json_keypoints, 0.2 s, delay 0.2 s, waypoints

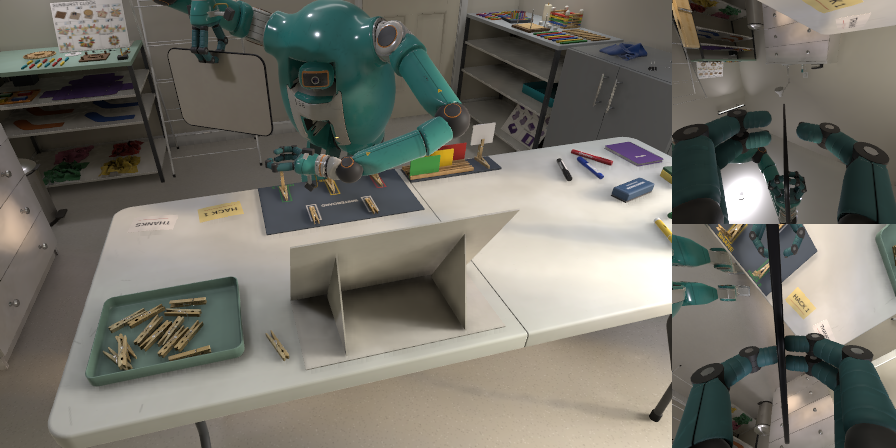R 458 -106 1154, 0 0 -100, 100 7 0, 1, tips 0 -11 129, 12 7 130, -12 7 131. L 443 22 901, 7 -100 -1, 99 7 7, 24, tips 0 21 130, 12 -20 130, -12 -20 130. Base. Camera 1377 694 1451, -73 -37 -57, -43 90 -3
{"right": {"points": [457.4, -106.0, 1273.7, 447.3, -106.7, 1153.7, 467.9, -105.3, 1153.7], "thumb": [0.0, -11.0, 129.3], "index": [11.5, 6.8, 130.4], "middle": [-11.5, 6.6, 130.8]}, "left": {"points": [434.0, 141.5, 901.5, 464.7, 23.4, 902.4, 420.8, 20.2, 899.2], "thumb": [0.0, 21.1, 129.5], "index": [11.5, -20.2, 130.3], "middle": [-11.5, -20.2, 130.3]}, "base": [0.0, 0.0, 0.000]}

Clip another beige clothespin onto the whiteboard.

{"right": {"points": [457.5, -105.8, 1275.0, 448.2, -106.6, 1154.9, 468.2, -105.4, 1155.0], "thumb": [0.0, 5.2, 119.1], "index": [11.5, -7.9, 120.3], "middle": [-11.5, -11.2, 116.8]}, "left": {"points": [440.3, 244.3, 918.0, 469.3, 128.8, 891.2, 426.7, 128.7, 881.4], "thumb": [0.0, 21.2, 129.4], "index": [11.5, -19.8, 130.2], "middle": [-11.5, -20.5, 130.2]}, "base": [0.3, -0.6, 0.000]}
